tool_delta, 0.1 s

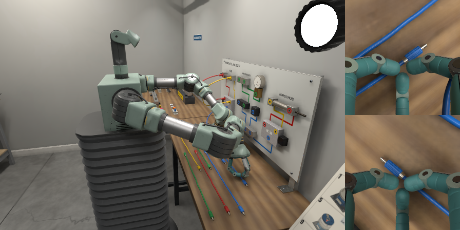R 297 593 740, 9 88 -47, -16 47 87, 9, tips 0 -14 130, 10 5 129, -10 6 129. L 230 593 1102, -12 88 46, -23 -47 85, 9, tips 0 14 131, 11 -6 130, -10 -6 130. Base. Camera 610, -1 35 93, 100 4 0

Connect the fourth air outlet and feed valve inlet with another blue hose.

R501507512500500500506t500498502i504503503m496502503 L501495513500501499507t500502502i502499502m496497502 B500500500
